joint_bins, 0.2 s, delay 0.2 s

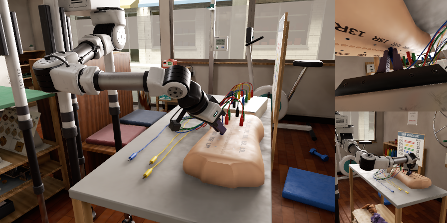R joints 89 74 -93 100 -71 60 127, 728 -176 863, 39 58 -71, -82 57 1, 10. Torso joints 654. Base. Camera 847 -860 1130, -37 88 -30, 92 38 -3

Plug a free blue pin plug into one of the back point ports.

128 128 128 128 128 128 128 52 128 128 128 128
